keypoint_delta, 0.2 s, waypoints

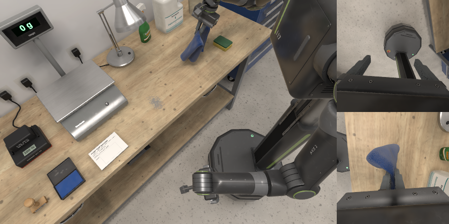R 96 648 828, -28 96 3, -77 -24 59, 9. L 118 890 176, 28 95 16, -14 -13 98, 110. Camera 1743, -7 85 51, 100 8 0

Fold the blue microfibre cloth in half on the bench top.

R508497500519501480528511479 L500500498500500499500500499
